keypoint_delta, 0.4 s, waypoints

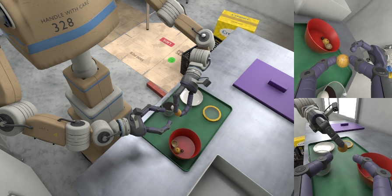R 71 626 353, 90 22 38, 38 3 -92, 38, tips 0 -28 146, 0 27 146. L 125 631 381, -39 35 -85, -65 -76 -2, 20, tips 0 18 146, 0 -18 146. Base. Camera 734, 1 82 57, 100 -1 0

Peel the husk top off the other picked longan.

R503500502t500500500i500500500 L500500501510511499491489499t500484494i500523490 B500500500
